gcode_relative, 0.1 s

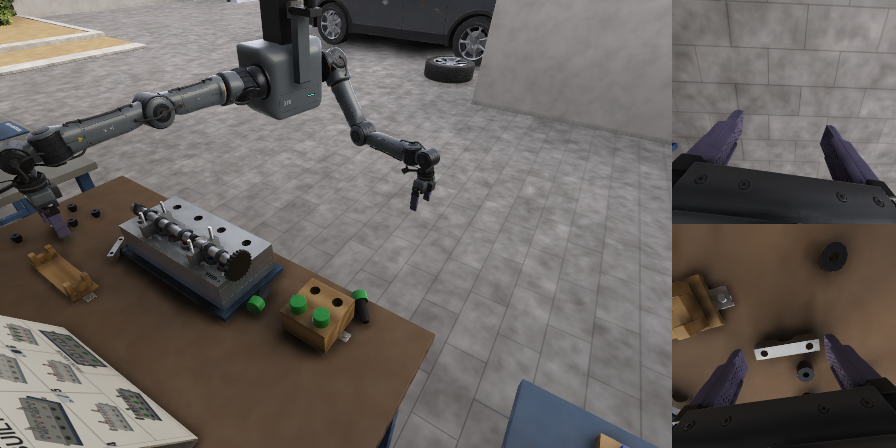R 84 -943 898, 1 0 -100, -100 -6 -1, 94. L 615 183 667, 0 0 -100, 0 100 0, 94. Base. Camera 1196 -1005 1526, -53 59 -61, 74 67 1

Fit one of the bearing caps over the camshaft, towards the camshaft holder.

T1 G91 G1 X-0.9 Y0.2 Z-5.0
